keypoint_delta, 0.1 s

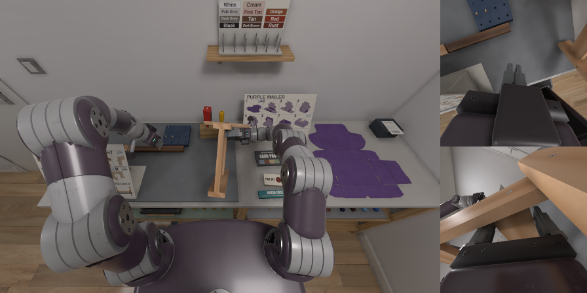R 23 634 538, -99 10 1, 10 88 46, 79. L -270 586 454, 17 93 34, 88 1 -47, 6. Base. Head -1 53. Camera 866, 0 80 60, 100 0 0

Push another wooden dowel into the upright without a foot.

R502509499501502513498495481 L500500500495500503505500497
